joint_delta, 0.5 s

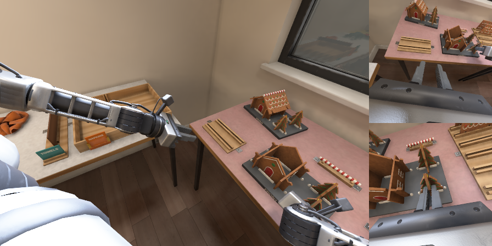R joints 56 36 -101 110 7 -96 -62, 444 -193 64, 67 -39 -64, -50 -87 0, 7. L joints 96 78 -128 127 19 -16 -121, 431 211 182, 64 -51 -57, -62 -79 0, 28. Torso joints 465. Base. Camera 112 42 565, 63 38 -68, 51 -86 0

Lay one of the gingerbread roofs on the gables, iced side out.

R495496498492496505503521 B500500500
